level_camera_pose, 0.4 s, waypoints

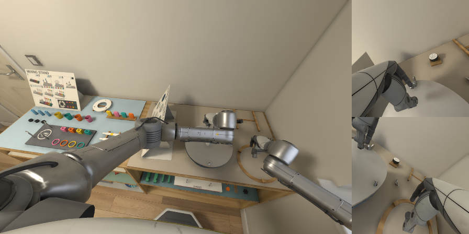R 423 673 337, 0 100 0, 23 0 97, 17, tips 16 28 122, 18 74 123, 7 47 80, -11 43 71. L 210 643 472, 0 100 0, 26 0 -97, 16, tips 15 -27 134, 17 -72 135, 7 -47 80, -11 -44 71. Base. Camera 1629, 0 76 65, 100 0 0
R606668334500600500523500597017t500500500i500500500m500500500r500500500 L552661368500600500526500403016t500500500i500500500m500500500r500500500 B500500500

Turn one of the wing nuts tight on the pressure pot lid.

R606668334500600500523500597016m500500499r500500499 L551665376500600500526500403008t501493500i500506500m500500499r500500499
